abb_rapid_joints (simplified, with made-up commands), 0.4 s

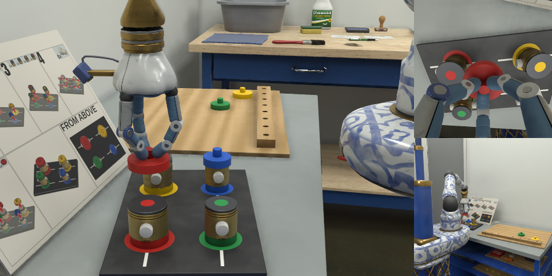R joints -52 49 -32 73 26 65 132, 532 308 129, 0 -1 -100, -41 -91 1, 10, tips 0 -12 146, 13 7 146, -11 7 146. Torso joints 579. Base. Camera 313 980 399, 18 -92 -34, -98 -19 0
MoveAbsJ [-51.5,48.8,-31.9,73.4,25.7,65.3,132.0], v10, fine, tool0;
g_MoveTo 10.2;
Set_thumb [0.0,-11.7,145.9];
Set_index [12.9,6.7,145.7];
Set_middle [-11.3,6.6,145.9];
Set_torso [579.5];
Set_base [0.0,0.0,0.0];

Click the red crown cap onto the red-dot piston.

MoveAbsJ [-54.7,53.8,-30.5,66.0,26.5,67.1,138.1], v200, fine, tool0;
g_MoveTo 0.0;
Set_thumb [0.0,-1.0,140.8];
Set_index [-1.4,-0.5,137.9];
Set_middle [2.5,-1.8,137.3];
Set_base [0.0,0.3,0.0];
